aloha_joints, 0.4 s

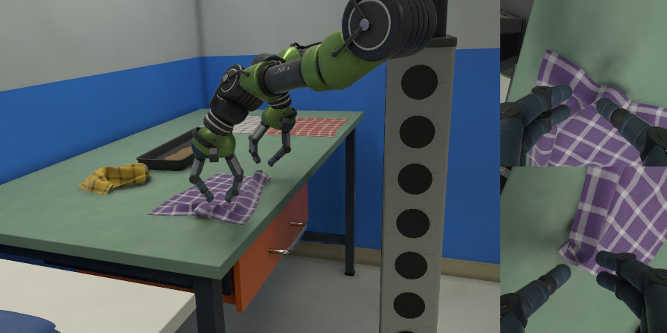R joints -32 -31 111 -3 -99 3, 244 -136 860, 35 13 -93, 80 48 37, 24, tips 0 -21 146, 12 20 146, -12 20 147. L joints -33 -33 110 -32 -51 -117, 276 138 857, -1 -8 -100, 97 25 -3, 24, tips 0 21 146, 12 -20 146, -12 -20 147. Torso joints 787. Base. Camera -69 1060 1204, 27 -92 -28, -96 -27 -5
[-0.569, -0.574, 1.923, -0.562, -0.893, -2.041, 0.19, 0.000, 0.021, 0.146, 0.012, -0.020, 0.146, -0.012, -0.020, 0.147, -0.552, -0.545, 1.944, -0.045, -1.723, 0.045, 0.19, 0.000, -0.021, 0.146, 0.012, 0.020, 0.146, -0.012, 0.020, 0.147, 0.787, 0.000, 0.000, 0.000]

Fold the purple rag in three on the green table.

[-0.643, -0.555, 1.960, -0.660, -1.176, -1.748, 0.20, 0.000, 0.023, 0.145, 0.012, -0.020, 0.146, -0.012, -0.020, 0.147, -0.648, -0.514, 1.968, -0.206, -1.875, -0.175, 0.19, 0.000, -0.022, 0.146, 0.012, 0.021, 0.147, -0.012, 0.020, 0.147, 0.787, 0.000, 0.000, 0.000]
